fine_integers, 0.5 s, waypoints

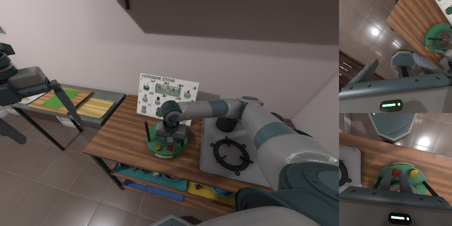R 452 -167 97, 0 0 -100, 54 84 0, 23. L 483 206 396, 0 0 -100, 20 -98 0, 128. Base. Camera 132 -30 689, 67 -27 -70, -37 -93 0
45206,-16694,9692,-8829,-30117,31,2331,48321,20605,39603,31229,3083,-48,12800,0,0,0

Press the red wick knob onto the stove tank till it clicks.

45155,-16736,9114,-8829,-30124,14,4,48309,20620,39602,31234,3082,-44,12800,15,5,6
